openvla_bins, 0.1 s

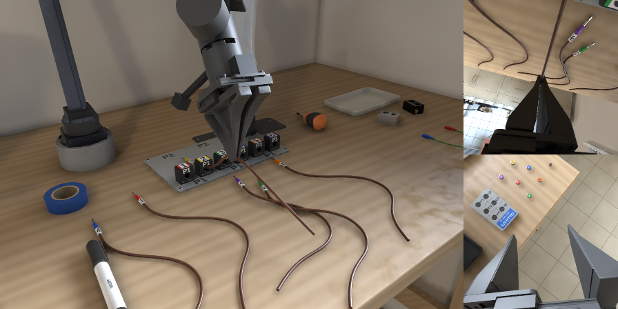R -409 117 279, 64 76 13, -13 27 -95, 75. L 2 -2 581, 27 96 -11, 84 -17 52, 3. Camera 343, -2 -89 -46

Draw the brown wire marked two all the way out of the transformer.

128 128 128 128 128 128 255 134 131 119 129 128 124 0
